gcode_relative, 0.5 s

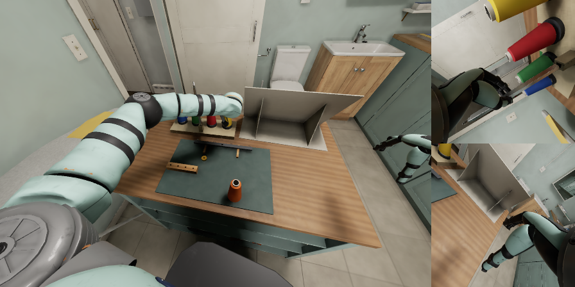R 488 -292 233, 0 0 -100, 99 15 0, 81, tips 13 -10 103, 18 89 104, 3 90 105. L 642 327 193, -16 93 -34, -98 -18 -2, 6, tips 13 -30 104, 20 -48 105, 5 -48 105. Base. Camera 143 30 558, 61 27 -74, 36 -93 -5

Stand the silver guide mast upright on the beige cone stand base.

T1 G91 G1 X-0.3 Y-0.2 Z0.1
T2 G91 G1 X-0.8 Y-0.4 Z-7.9 A0.0 B0.0 C0.0 S0.0
